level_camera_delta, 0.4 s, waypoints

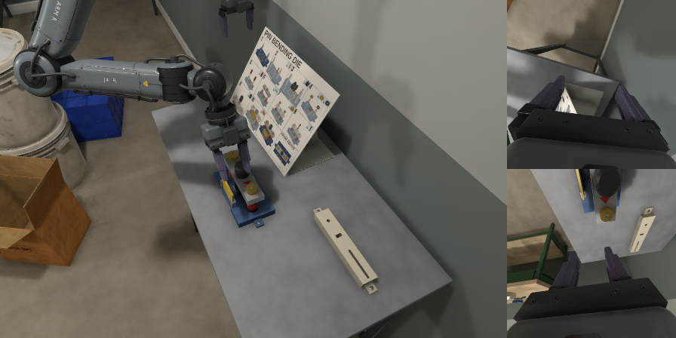R -46 601 508, 19 89 -40, 91 -1 42, 48. L -62 605 1188, 0 100 0, 85 0 53, 94. Base. Camera 818, 0 76 65, 100 1 0

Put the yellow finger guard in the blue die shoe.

R505500489499500500512 L500500500500500500500 B500500500
